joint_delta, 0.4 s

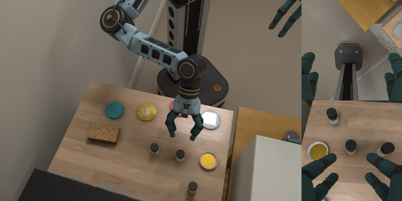R joints 21 61 -27 104 -148 80 -23, 528 -448 966, 43 -37 -82, -65 -76 0, 46, tips 19 -32 131, 19 31 131, -19 31 131, -19 -31 131. L joints 114 3 -95 69 -67 95 -24, 472 -44 1190, 0 0 -100, 0 -100 0, 112, tips 19 66 131, 19 -66 131, -19 -66 131, -19 66 131. Torso joints 776. Camera 767 -636 1704, -47 18 -87, 48 87 -7

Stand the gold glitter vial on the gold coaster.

R562435468338476420427499t500501500i500499500m500499500r500501500 L500500500501500500500500
